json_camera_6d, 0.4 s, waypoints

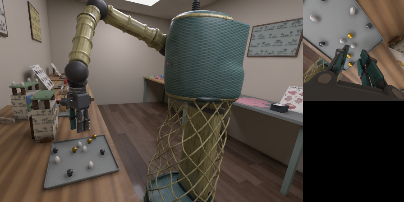R -313 108 683, -7 97 25, -83 -20 52, 34. Base. Camera 394, 6 -97 -25
{"arm": {"position": [-0.313, 0.108, 0.683], "rotation": [-0.556, 0.173, -0.813, -0.828, -0.195, 0.525], "gripper": 0.034}, "base": [0.000, 0.000, 0.000]}

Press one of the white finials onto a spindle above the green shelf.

{"arm": {"position": [-0.315, 0.142, 0.683], "rotation": [-0.452, 0.193, -0.871, -0.889, -0.175, 0.423], "gripper": 0.034}, "base": [0.000, 0.000, 0.000]}
